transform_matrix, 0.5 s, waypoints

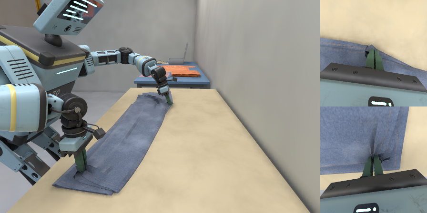R 386 -357 21, 0 0 -100, 2 -100 0, 6. L 646 300 20, 35 0 -94, 1 -100 0, 2. Base. Camera 683 -827 405, -8 94 -34, 100 9 -1
right matrix: 1.000 0.018 0.002 0.386 0.018 -1.000 0.005 -0.357 0.002 -0.005 -1.000 0.021; gripper: 0.006
left matrix: 0.937 0.011 0.349 0.646 0.012 -1.000 0.000 0.300 0.349 0.004 -0.937 0.020; gripper: 0.002
base: 0.000 0.000 0.000

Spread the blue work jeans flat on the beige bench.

right matrix: 1.000 0.018 0.001 0.381 0.018 -1.000 0.002 -0.359 0.001 -0.002 -1.000 0.055; gripper: 0.005
left matrix: 0.936 0.014 0.351 0.647 0.013 -1.000 0.005 0.301 0.351 0.000 -0.936 0.017; gripper: 0.006
